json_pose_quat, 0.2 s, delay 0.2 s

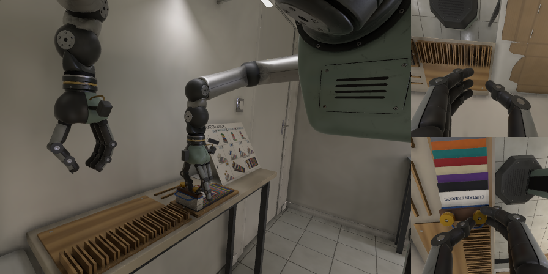R 457 17 905, -1 0 -100, -100 -2 1, 15, tips 0 -16 144, 23 11 144, 0 17 146, -23 78 145. L 484 334 1040, -1 0 -100, -1 100 0, 21, tips 0 20 144, 23 -19 147, 0 -19 147, -23 -18 146. Base. Camera 28 496 1166, 63 -77 -14, -77 -64 5
{"right": {"position": [0.457, 0.017, 0.905], "rotation": [0.005, 0.715, -0.699, -0.003], "gripper": 0.015, "thumb": [0.000, -0.016, 0.144], "index": [0.023, 0.011, 0.144], "middle": [0.000, 0.017, 0.146], "ring": [-0.023, 0.078, 0.145]}, "left": {"position": [0.484, 0.334, 1.040], "rotation": [0.003, 0.006, -1.000, 0.002], "gripper": 0.021, "thumb": [0.000, 0.020, 0.144], "index": [0.023, -0.019, 0.147], "middle": [0.000, -0.019, 0.147], "ring": [-0.023, -0.018, 0.146]}, "base": [0.000, 0.000, 0.000]}

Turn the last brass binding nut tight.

{"right": {"position": [0.459, 0.016, 0.905], "rotation": [0.006, 0.558, -0.830, -0.005], "gripper": 0.001, "thumb": [0.000, 0.002, 0.135], "index": [0.023, -0.001, 0.139], "middle": [0.000, -0.002, 0.138], "ring": [-0.023, 0.077, 0.145]}, "left": {"gripper": 0.022}}
